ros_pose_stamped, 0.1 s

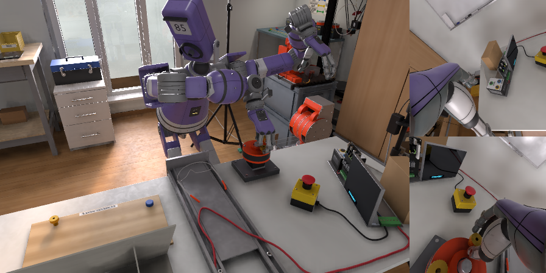R 494 80 135, 0 0 -100, 100 -8 0, 28, tips 16 25 125, 24 68 125, 6 69 125, -10 40 62. L 379 372 335, 0 0 -100, -94 -34 0, 96, tips 15 12 123, 21 -106 124, 4 -106 125, -13 -107 122. Base. Camera 1212 -469 688, -79 35 -50, 41 91 -1
right_pose: {position: {x: 0.4940, y: 0.0796, z: 0.1347}, orientation: {x: 0.735, y: 0.678, z: -0.002, w: 0.000}}
right_gripper: {position: 0.0282}
right_thumb: {thumb_x: 0.0155, thumb_y: 0.0251, thumb_z: 0.1245}
right_index: {index_x: 0.0238, index_y: 0.0679, index_z: 0.1250}
right_middle: {middle_x: 0.0057, middle_y: 0.0686, middle_z: 0.1252}
right_ring: {ring_x: -0.0098, ring_y: 0.0400, ring_z: 0.0623}
left_pose: {position: {x: 0.3794, y: 0.3719, z: 0.3350}, orientation: {x: 0.818, y: -0.575, z: 0.000, w: 0.002}}
left_gripper: {position: 0.0960}
left_thumb: {thumb_x: 0.0151, thumb_y: 0.0120, thumb_z: 0.1231}
left_index: {index_x: 0.0211, index_y: -0.1057, index_z: 0.1242}
left_middle: {middle_x: 0.0040, middle_y: -0.1062, middle_z: 0.1253}
left_ring: {ring_x: -0.0125, ring_y: -0.1069, ring_z: 0.1216}
base: {forward: 0.0000, left: 0.0000, turn_left: 0.000}

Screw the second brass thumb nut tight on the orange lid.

right_pose: {position: {x: 0.4945, y: 0.0795, z: 0.1351}, orientation: {x: 0.527, y: 0.850, z: -0.002, w: -0.001}}
right_gripper: {position: 0.0287}
right_thumb: {thumb_x: 0.0157, thumb_y: 0.0257, thumb_z: 0.1245}
right_index: {index_x: 0.0238, index_y: 0.0680, index_z: 0.1250}
right_middle: {middle_x: 0.0057, middle_y: 0.0684, middle_z: 0.1252}
right_ring: {ring_x: -0.0098, ring_y: 0.0401, ring_z: 0.0651}
left_pose: {position: {x: 0.3796, y: 0.3719, z: 0.3349}, orientation: {x: 0.818, y: -0.575, z: 0.000, w: 0.001}}
base: {forward: -0.0001, left: 0.0002, turn_left: 0.000}
